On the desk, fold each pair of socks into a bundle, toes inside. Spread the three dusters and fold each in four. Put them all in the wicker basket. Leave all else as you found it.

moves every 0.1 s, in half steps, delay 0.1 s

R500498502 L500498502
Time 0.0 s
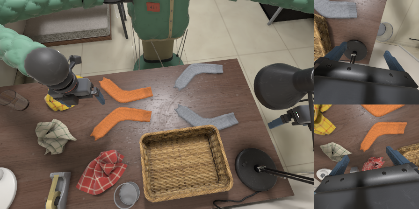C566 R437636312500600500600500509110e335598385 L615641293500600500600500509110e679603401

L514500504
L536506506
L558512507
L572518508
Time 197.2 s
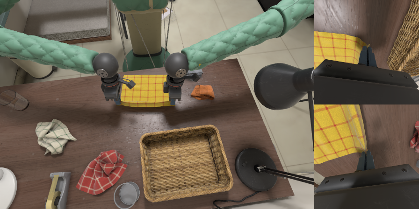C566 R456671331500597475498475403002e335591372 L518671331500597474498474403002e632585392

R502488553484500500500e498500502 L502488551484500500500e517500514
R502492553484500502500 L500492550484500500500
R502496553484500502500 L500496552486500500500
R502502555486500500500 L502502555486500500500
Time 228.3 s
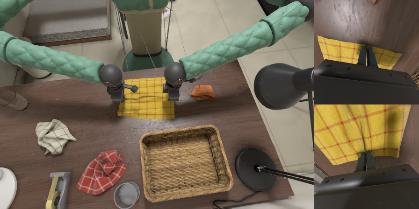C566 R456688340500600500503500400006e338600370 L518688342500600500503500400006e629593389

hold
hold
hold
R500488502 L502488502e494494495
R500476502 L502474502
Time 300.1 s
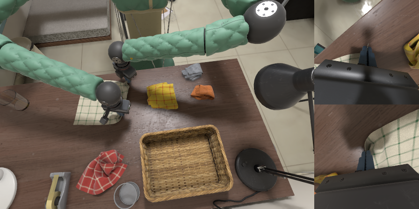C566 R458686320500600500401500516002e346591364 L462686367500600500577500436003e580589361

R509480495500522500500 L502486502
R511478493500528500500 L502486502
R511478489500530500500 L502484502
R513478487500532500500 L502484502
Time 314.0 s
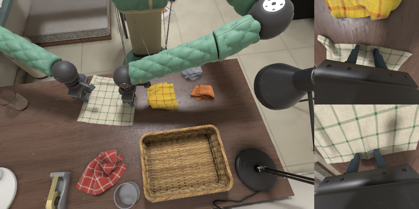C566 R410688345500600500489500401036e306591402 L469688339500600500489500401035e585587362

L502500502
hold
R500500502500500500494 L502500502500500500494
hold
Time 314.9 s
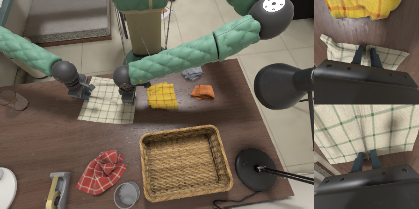C566 R410688345501600500489500401023e306591402 L469688339500600500489500401024e585587362

hold
R502500502500500502495 L502500502500500500494
hold
hold
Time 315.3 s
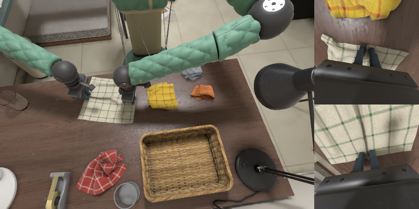C566 R410688345500600500489500401018e306591402 L469688339500600500489500401018e584587362

hold
R500500502500500500493 L502500502500500500494
hold
hold
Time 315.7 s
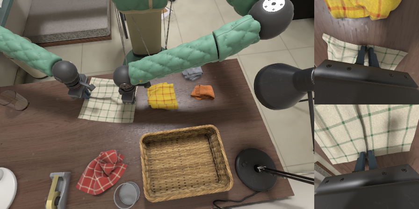C566 R410688345500600500490500401011e306591402 L469688339500600500489500401012e584587362

hold
R500500502500502500496 L502500502500500500496
hold
R500500502500500500500
hold
R500500502500500500495 L502500502500500500495
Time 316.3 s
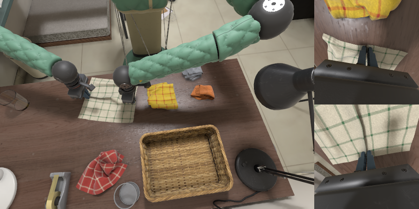C566 R410688345500600500489500401005e306591402 L469688339500600500489500401007e584587362

hold
hold
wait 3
R500488502 L502488502
R500474504 L502472502
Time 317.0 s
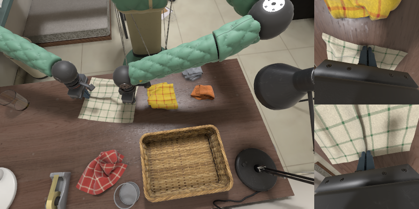C566 R410688345500600500489500401002e306591403 L469688339500600500489500401002e585587362

R500458504 L504456502
R500446504e498480502 L504448502
R500440502500498500500 L504442500
R498440498 L506440499500498500500e504470502
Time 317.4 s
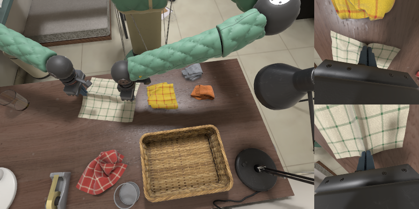C566 R410678345500600500489500401002e304587405 L470678339500600500489500401002e587582363

R499438490500496500500 L506436497500494500500
R498438484500492502500 L504438496500492500500
R501444476500492502500 L504446496500492500500
R501450472500492500500 L505452492500492500500
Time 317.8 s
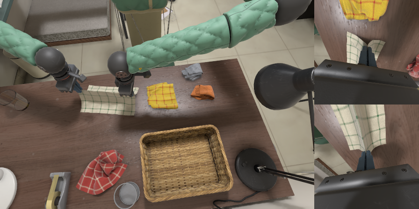C566 R409666341500600500494500400002e304583405 L471666337500600500494500400002e589574364

R502456466500490500500 L504456486500492500500
R502460462500490500500 L504460482500490500500e494484499
R503464456500490500500 L504464478500490500500e494484499
R504466450500490500500 L503466472500490500500
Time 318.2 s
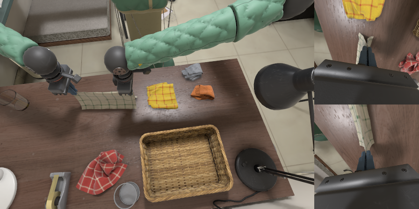C566 R409657333500600500501500400002e306580402 L471657333500600500501500400002e589570365

R504472448500490500500e526490465 L504472468500490500500
R504476448498490500500e526486467 L504476466498490500500
R505482456498492502500 L503484472498492500500
R504486466 L502490478
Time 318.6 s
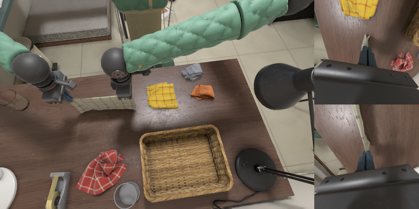C566 R410653322500600500508500400002e310577397 L472653326500600500508500400002e588568365

R502492482500498500500 L503492488500498500500
R501496494 L502496498
hold
hold
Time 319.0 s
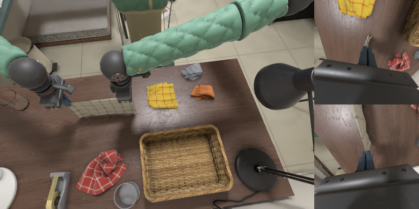C566 R410652319500600500508500400002e311577396 L472652325500600500509500400002e588568365

hold
hold
hold
hold
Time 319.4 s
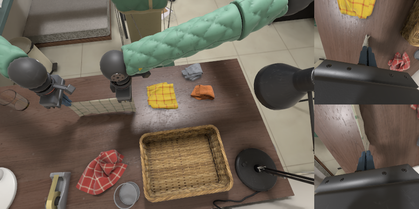C566 R410652319500600500508500400002e311577396 L472653325500600500508500400002e588568365

hold
hold
hold
hold
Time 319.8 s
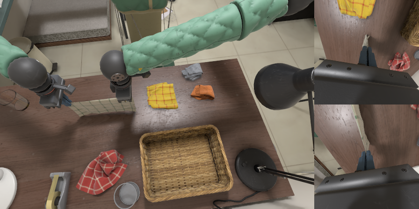C566 R410652319500600500508500400002e311577396 L472653325500600500508500400002e588568365

hold
hold
hold
hold
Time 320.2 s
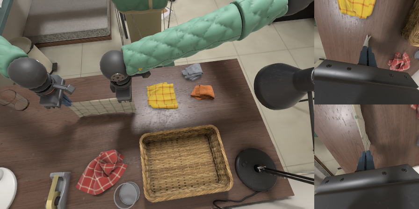C566 R410652319500600500508500400002e311577396 L472653325500600500508500400002e588568365

hold
hold
hold
hold
